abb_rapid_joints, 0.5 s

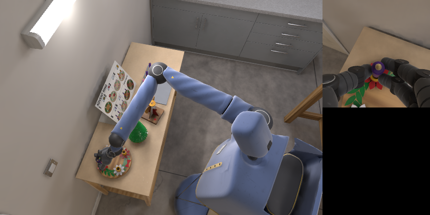R joints 96 2 -112 96 -49 -24 -126, 777 295 148, 44 33 -84, 60 -80 1, 10, tips 0 -17 176, 15 16 178, -15 14 178. Torso joints 818. Base. Camera 244 424 1576, 25 -42 -87, -85 -52 1
MoveAbsJ [96.5,1.5,-112.4,96.2,-48.7,-23.8,-126.3], vmax, fine, tool0;
g_MoveTo 9.9;
Set_thumb [0.0,-17.0,176.1];
Set_index [15.2,16.4,177.7];
Set_middle [-15.2,14.4,177.5];
Set_torso [818.0];
Set_base [0.0,0.0,0.0];

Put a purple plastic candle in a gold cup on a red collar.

MoveAbsJ [95.6,1.5,-112.9,95.8,-47.9,-24.1,-126.9], vmax, fine, tool0;
g_MoveTo 0.0;
Set_thumb [0.0,-10.6,173.8];
Set_index [15.2,9.8,175.2];
Set_middle [-15.2,9.8,175.8];
